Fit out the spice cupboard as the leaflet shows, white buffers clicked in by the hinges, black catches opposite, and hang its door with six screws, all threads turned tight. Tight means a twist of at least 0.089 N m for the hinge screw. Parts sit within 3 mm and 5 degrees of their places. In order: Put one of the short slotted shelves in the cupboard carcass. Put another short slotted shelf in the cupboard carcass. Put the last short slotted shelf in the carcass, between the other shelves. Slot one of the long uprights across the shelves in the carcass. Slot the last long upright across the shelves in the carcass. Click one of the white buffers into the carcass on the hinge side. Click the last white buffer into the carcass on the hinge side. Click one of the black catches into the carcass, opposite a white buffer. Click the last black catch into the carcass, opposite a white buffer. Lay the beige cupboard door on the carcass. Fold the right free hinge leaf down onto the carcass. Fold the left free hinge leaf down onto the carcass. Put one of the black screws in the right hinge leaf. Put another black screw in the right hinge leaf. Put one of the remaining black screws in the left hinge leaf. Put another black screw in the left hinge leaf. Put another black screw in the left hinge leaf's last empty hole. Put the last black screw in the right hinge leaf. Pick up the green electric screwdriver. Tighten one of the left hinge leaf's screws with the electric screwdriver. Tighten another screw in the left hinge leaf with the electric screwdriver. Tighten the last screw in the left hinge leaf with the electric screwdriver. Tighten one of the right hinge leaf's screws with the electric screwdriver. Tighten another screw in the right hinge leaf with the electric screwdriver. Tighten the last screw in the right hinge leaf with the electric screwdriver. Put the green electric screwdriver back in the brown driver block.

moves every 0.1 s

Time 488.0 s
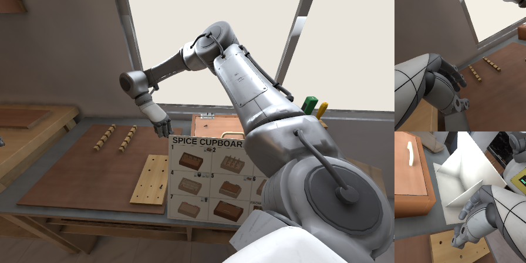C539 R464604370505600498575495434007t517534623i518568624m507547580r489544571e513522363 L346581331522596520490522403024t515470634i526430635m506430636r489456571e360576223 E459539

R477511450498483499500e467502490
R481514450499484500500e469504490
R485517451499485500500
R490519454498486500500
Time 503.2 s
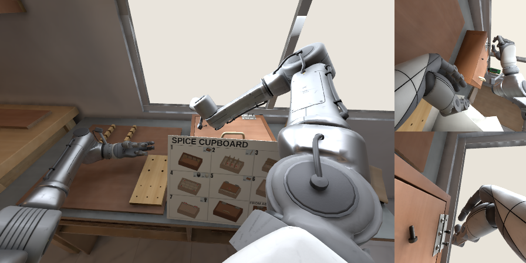C539 R507611432545565561423494564003t517537622i518565624m507547576r489543571e576533360 L447613367593467480463430439024t515470634i526430635m506430636r489456571e411589277 E459539

R501496486491511513500m500500502r500500501
R502496486491511513500m500500502
R502496486491510513500m500500502
R502497486491510513500m500500502
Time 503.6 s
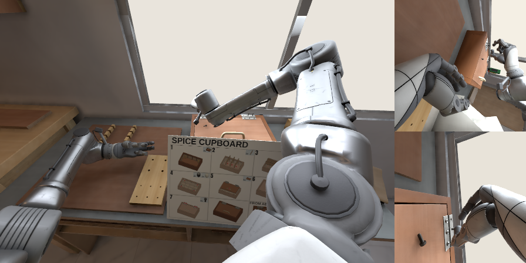C539 R508611426540580545435490575006t517535622i518566624m507547578r489543571e579531358 L447613367593467480463430439024t515470634i526430635m506430636r489456571e411589277 E459539

R502497486491511513500m500500502
R503497487491511513500
R503496487491511512500e505494496
R503497486491511512500e504494496
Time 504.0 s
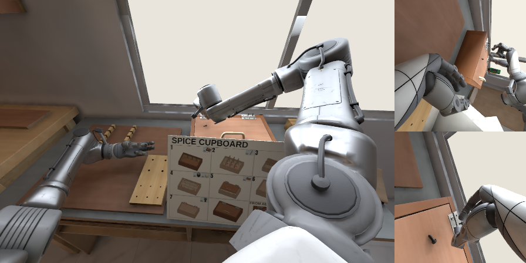C539 R508611420530591528450490586006t517535622i518566624m507547580r489543571e583530356 L447613367593467481463430439024t515470634i526430635m506430636r489456571e411589277 E459539

R502497486491511513500
R503498486491510513500
R503497487491510513500
R504498486491511513500
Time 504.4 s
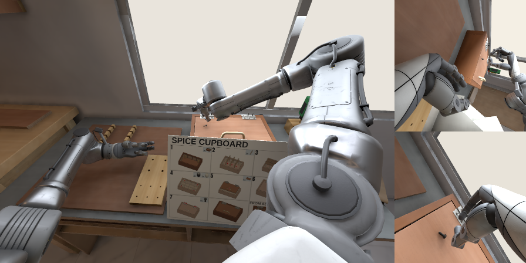C539 R509611414515598512465493593006t517535622i518566624m507547580r489543571e587528353 L447613367593467480463430439024t515470634i526430635m506430636r489456571e411589277 E459539

R503498486491511513500
R504503488492509511500
R502509490494507509500
R502514493496505505500
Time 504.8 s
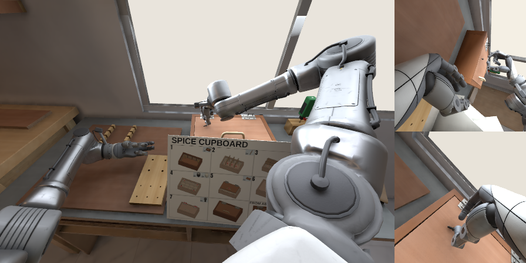C539 R510613410501600501477499597006t517535622i518566624m507547580r489543571e591527350 L447613367593467481463430439024t515470634i526430635m506430636r489456571e411589277 E459539

R500515497
R500513499
R500509499
R500505498
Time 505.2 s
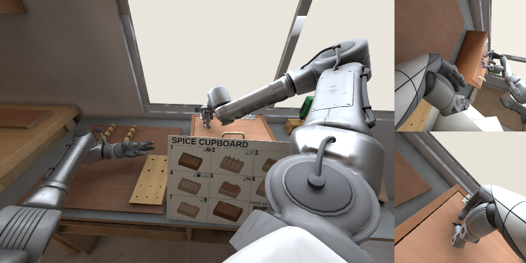C539 R510619410500600500478500598006t517535622i518566624m507547580r489543571e590529351 L447613367593467481463430439024t515470634i526430635m506430636r489456571e411589276 E459539

hold
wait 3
Rt500502500i500497500
Rt501504500i501495500
R500499499t501504500i501495500
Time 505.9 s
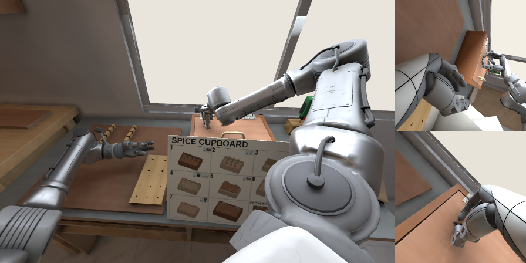C539 R510619410500600500478500598002t518537622i519563624m507547580r489543571e590529351 L447613367593467481463430439024t515470634i526430635m506430636r489456571e411589277 E459539

Rt501504500i501495500
Rt500504500i500495500
Rt500504501i500495500
Rt500504500i500495499
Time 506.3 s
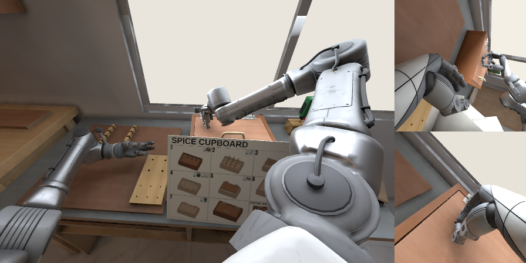C539 R510619410500600500478500598000t518541623i519558624m507547580r489543571e590529352 L447613367593467481463430439024t515470634i526430635m506430636r489456571e411589277 E459539

Rt500501499i500498499
Rt501505498i501495498m500500498r500500498
Rt500503499i500497499m500500496r500500497
Rr500500497
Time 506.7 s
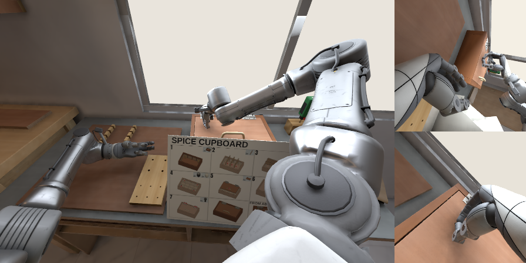C539 R510619410500600500478500598000t518542622i520556624m507547577r489543569e590529352 L447613367593467481463430439024t515470634i526430635m506430636r489456571e411589277 E459539

Rm500500497r500500497
Rm500500498r500501497
hold
Rm500500499
hold
